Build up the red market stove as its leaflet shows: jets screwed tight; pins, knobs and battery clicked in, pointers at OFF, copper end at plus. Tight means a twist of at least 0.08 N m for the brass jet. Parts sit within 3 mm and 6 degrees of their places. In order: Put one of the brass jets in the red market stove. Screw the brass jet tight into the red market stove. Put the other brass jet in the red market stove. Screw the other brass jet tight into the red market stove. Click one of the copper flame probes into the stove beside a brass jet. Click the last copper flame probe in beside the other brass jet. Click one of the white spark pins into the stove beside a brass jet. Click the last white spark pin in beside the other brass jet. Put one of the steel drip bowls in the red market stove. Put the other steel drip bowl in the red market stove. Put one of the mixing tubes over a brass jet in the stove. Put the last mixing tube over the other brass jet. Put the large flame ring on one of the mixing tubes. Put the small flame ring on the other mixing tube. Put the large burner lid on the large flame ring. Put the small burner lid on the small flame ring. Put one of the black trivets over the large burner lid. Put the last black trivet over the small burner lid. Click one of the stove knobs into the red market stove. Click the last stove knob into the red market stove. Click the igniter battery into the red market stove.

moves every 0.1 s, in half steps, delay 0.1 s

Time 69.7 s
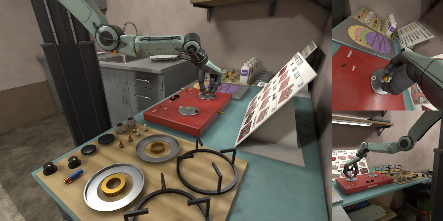C525 R550574456501600499581500558028t519533649i530580650m508580650r486549580e442507446

R500498500502448501500
R501498498502458501500
R501498498501474503500
R500498500
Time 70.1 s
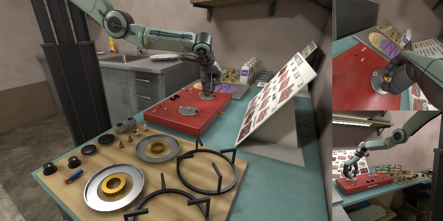C525 R551574455501600500555500583028t519533649i530580650m508580650r486549580e455495442

hold
R497500501500500500500
hold
hold
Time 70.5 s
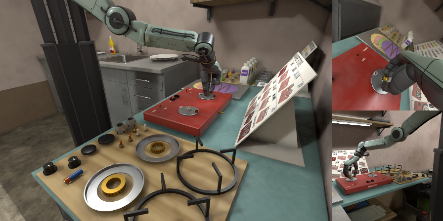C525 R550574456500600500554500584028t519533649i530580650m508580650r486549580e457492441

hold
Rt500502500i500498500m500498500
Rt500505500i500494500m500495500
Rt500505500m500495500
Rt500505500i500494500m500495500
Rt500505500i500494500m500495500
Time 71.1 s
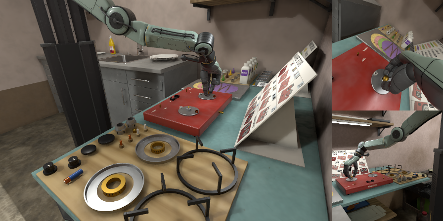C525 R550574456500600500554500584020t519536649i530575650m508576650r486549580e457492441

Rt500504500i500494500m500495500
Rt500505500i500499500m500494500
Rt500501499i500497499m500499499
Rt501511496i499494497m499495497r500500498
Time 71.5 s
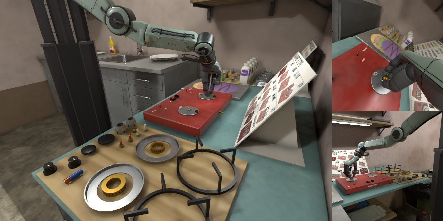C525 R550574456500600500554500584012t519540649i531571651m508571651r486549580e457492441

Rt502518493i498489496m499492495r500500496
R500498500500502500500t502518494m499491496
R500498500500518500500r500500496
R500498500500536500500m500491496r500500497
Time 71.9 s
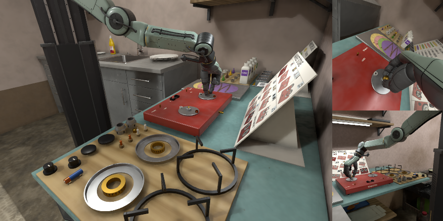C525 R550574456500600500556500583010t519542648i531570650m508571650r486549576e457493441

R500498500500548500500t502518494m500491496r500500497
R500498500500556500500m500490495r500501497
R500498500498558499500r500501497
R500498500498558499500t503519494m499489495r500501497
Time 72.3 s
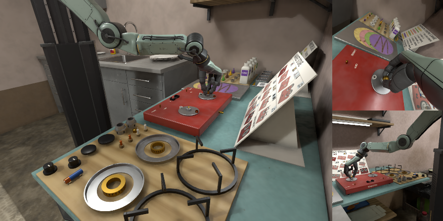C525 R550574456500600500582500557010t518542648i531569650m508572650r486549572e445505445

R500498500500556500500t504522492i498490496m499488494r500501497
R500498500500554500500t504524491i498488496m499486494r500501497
R500498500498554499500r500501498
R502498501498554499500m499487494r500501499
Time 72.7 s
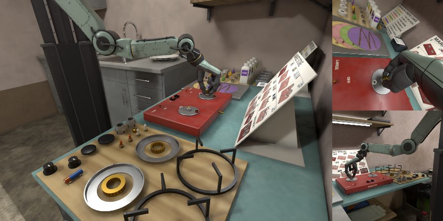C525 R550574456500600501597500523009t519542648i531569650m508571650r486550569e436512450

R502498501500552500500
R500498500500552500500
R502498501499554502500
R502498501499554502500
